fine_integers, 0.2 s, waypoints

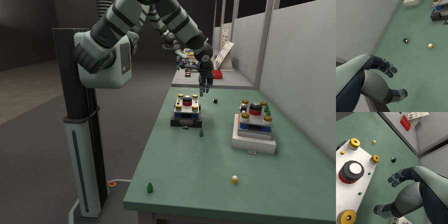R 482 -32 990, -1 0 -100, 32 95 -1, 53, tips 13 7 105, 20 72 106, 5 72 106, -8 34 55. L 375 391 1014, 0 -1 -100, -94 34 0, 37, tips 12 -15 105, 20 -64 105, 5 -64 105, -8 -34 55. Base. Camera 411 -935 1248, -9 93 -37, 100 10 1
48201,-3163,98969,-5151,-30929,71,5266,1271,653,10459,2022,7151,10557,529,7207,10580,-842,3385,5509,37486,39070,101442,17978,-25731,110,3720,1224,-1454,10454,1953,-6431,10498,483,-6438,10541,-831,-3374,5501,0,0,0

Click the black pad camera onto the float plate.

48120,-3264,99009,-5152,-30936,55,5295,1282,569,10460,2025,7130,10558,529,7187,10577,-844,3384,5520,37394,38972,101522,17998,-25752,109,3721,1228,-1422,10463,1950,-6436,10495,480,-6443,10537,-831,-3368,5444,335,969,-241
